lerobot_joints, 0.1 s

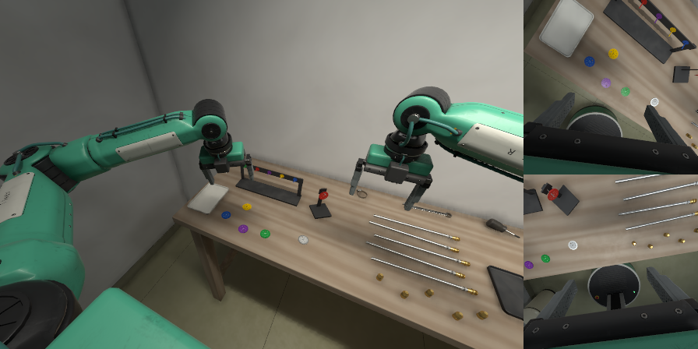R joints 99 26 -86 97 -81 97 -109, 574 -65 303, 0 0 -100, 0 -100 0, 110. L joints 79 66 -67 121 81 -94 79, 530 324 257, 24 -1 -97, 42 -90 12, 110. Torso joints 646. Camera 134 38 650, 71 33 -62, 42 -91 0
{"right_j1.pos": 99.3, "right_j2.pos": 26.0, "right_j3.pos": -86.4, "right_j4.pos": 96.5, "right_j5.pos": -80.9, "right_j6.pos": 96.7, "right_j7.pos": -108.7, "right_grip.pos": 100, "left_j1.pos": 78.7, "left_j2.pos": 65.7, "left_j3.pos": -67.4, "left_j4.pos": 120.8, "left_j5.pos": 81.3, "left_j6.pos": -93.9, "left_j7.pos": 78.7, "left_grip.pos": 100, "t1.pos": 646.5}

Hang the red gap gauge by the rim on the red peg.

{"right_j1.pos": 99.3, "right_j2.pos": 26.0, "right_j3.pos": -86.4, "right_j4.pos": 96.5, "right_j5.pos": -80.9, "right_j6.pos": 96.7, "right_j7.pos": -108.7, "right_grip.pos": 100, "left_j1.pos": 81.6, "left_j2.pos": 64.3, "left_j3.pos": -70.2, "left_j4.pos": 121.2, "left_j5.pos": 80.4, "left_j6.pos": -94.0, "left_j7.pos": 80.6, "left_grip.pos": 100, "t1.pos": 646.6}
